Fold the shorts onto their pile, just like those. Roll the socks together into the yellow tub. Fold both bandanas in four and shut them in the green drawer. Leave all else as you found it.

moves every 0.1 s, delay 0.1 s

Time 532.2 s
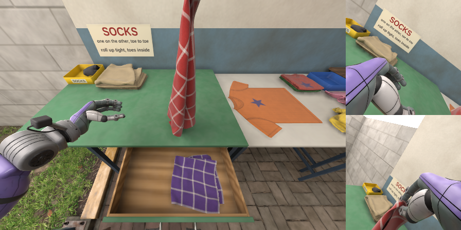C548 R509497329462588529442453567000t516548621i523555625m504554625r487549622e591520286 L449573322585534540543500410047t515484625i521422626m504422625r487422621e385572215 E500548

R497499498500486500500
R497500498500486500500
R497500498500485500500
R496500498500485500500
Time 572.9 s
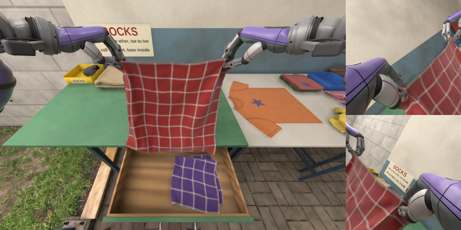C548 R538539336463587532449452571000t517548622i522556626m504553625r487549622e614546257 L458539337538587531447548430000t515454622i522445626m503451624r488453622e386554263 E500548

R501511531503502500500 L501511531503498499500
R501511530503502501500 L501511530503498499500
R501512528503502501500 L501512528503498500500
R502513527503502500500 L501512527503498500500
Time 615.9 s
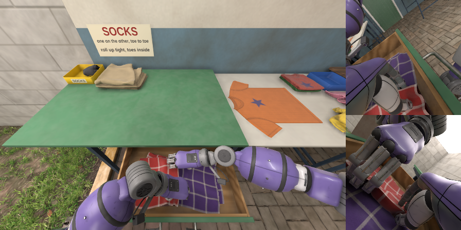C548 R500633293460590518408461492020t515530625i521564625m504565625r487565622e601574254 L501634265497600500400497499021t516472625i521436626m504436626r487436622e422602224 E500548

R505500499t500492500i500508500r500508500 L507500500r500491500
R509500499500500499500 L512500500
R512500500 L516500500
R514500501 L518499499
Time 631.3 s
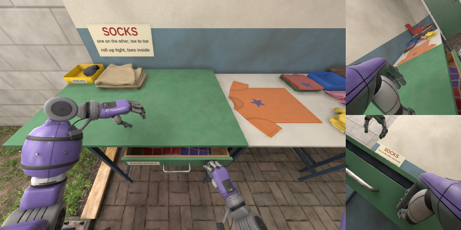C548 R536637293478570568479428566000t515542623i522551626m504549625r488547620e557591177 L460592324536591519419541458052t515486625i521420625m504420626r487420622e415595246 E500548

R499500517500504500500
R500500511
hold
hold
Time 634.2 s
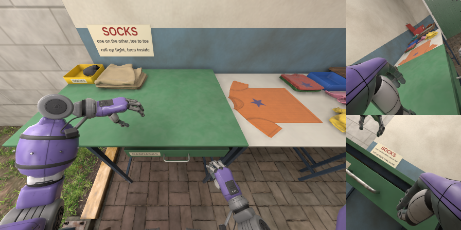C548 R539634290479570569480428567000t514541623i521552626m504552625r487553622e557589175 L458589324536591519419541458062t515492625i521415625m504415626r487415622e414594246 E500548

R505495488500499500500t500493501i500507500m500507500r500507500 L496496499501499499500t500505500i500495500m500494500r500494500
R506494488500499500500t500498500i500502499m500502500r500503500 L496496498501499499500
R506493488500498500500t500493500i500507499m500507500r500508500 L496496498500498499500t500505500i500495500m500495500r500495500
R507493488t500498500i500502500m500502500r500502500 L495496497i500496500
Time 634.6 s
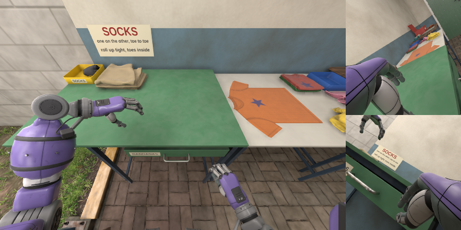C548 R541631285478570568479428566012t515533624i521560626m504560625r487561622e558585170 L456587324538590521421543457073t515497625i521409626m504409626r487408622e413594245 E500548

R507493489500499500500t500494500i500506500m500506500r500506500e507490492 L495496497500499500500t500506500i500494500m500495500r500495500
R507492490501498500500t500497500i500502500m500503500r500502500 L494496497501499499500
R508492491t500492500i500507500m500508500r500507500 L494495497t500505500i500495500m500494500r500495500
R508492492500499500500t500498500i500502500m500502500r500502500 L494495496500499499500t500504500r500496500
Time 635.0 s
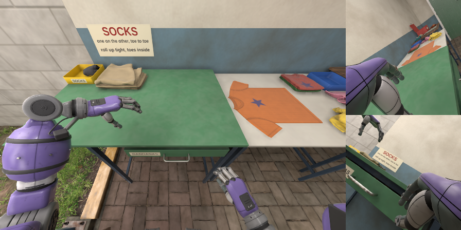C548 R544628279476569568477428565023t515528624i521566625m504566625r487566622e561580166 L454585322538590522422544455086t515504625i521402626m504403626r487403622e412594244 E500548

R508492492500499500500t500494500i500506500m500506500r500506500 L494495496t500505499i500496500m500495500r501494500e501501497
R509491493500498500500t500498500i500502500m500502500r500502500 L494495496501499500500i500497499m500496499e501501497
R510491494t500493500i500507500m500507500r500507500 L494495496501499499500t500504499i500496499m500495500r500495500
R509491495500499500500t500489500i500511500m500511500r500511500 L493496496500499499500t500503499
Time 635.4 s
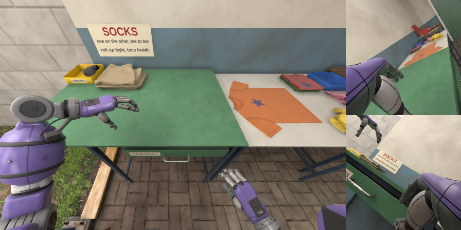C548 R548624276475569567475428565034t515522624i521571625m504572625r487572622e564576164 L451583321539589523423545455096t515509624i521398625m504397626r488396622e412594243 E500548

R505494497t500484500i500516500m500515500r500514500 L495497497m500498500
Rt500482500i500517500m500517500r500517500
Rt501482500i500516500m500517500r500517500
Rt501483499i499513500m500517500r501514500
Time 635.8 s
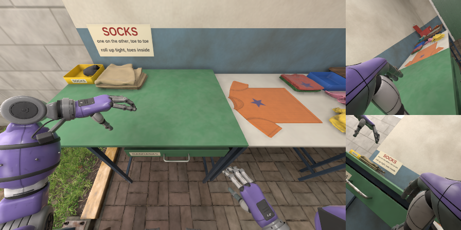C548 R550622275474570567475428565067t514506624i521588626m504588625r487588622e566574162 L449582320539589524424546454096t515512623i521395624m504394625r487393622e411594242 E500548

Rt500488498i499509499m500512499r500512499
Ri500507499m500507500r500508499
hold
Rt500499500m500501500
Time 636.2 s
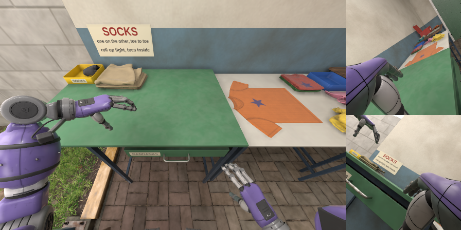C548 R550622275474569567475428565096t515489623i521603625m504606625r487605621e566574162 L449582320539589524424546454096t515512623i521395624m504394625r487393622e411594242 E500548

hold
hold
hold
hold
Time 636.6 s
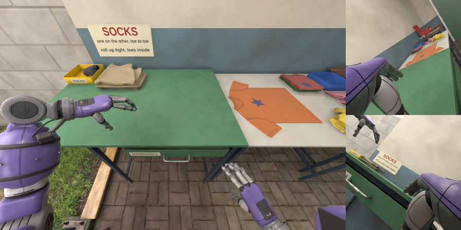C548 R550622275474569567475428565096t515488623i521604625m504607625r487607621e565574162 L449582320539589524424546454096t515512623i521395624m504394625r487393622e411594242 E500548

hold
hold
hold
hold
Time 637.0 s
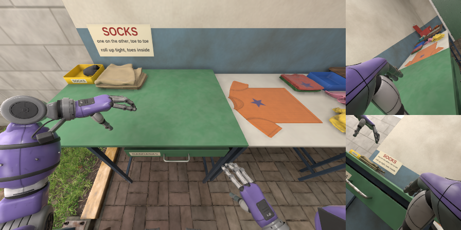C548 R550622275474569567475428565096t515488623i521604625m504607625r487607621e565574162 L449582320539589524424546454096t515512623i521395624m504394625r487393622e411594242 E500548

done
